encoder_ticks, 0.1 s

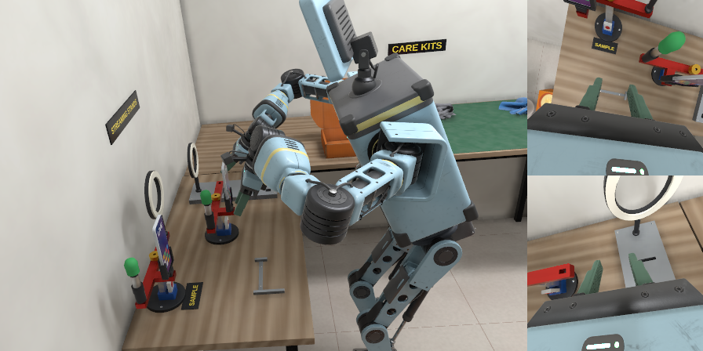R joints 116 53 -107 120 -143 65 -95, 567 -238 953, 71 -1 -70, -1 -100 0, 48. L joints 120 55 -83 128 -105 89 -108, 474 226 1066, 45 0 -89, 0 -100 0, 46. Torso joints 439. Base. Camera 342 1261 1703, 5 -88 -47, -100 -1 -9
3363,2648,827,3411,416,2785,963,48,3418,2678,1099,3503,859,3062,822,46,439,0,0,2048

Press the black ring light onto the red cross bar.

3333,2667,816,3324,404,2691,916,48,3418,2678,1098,3502,859,3062,822,46,439,0,0,2048
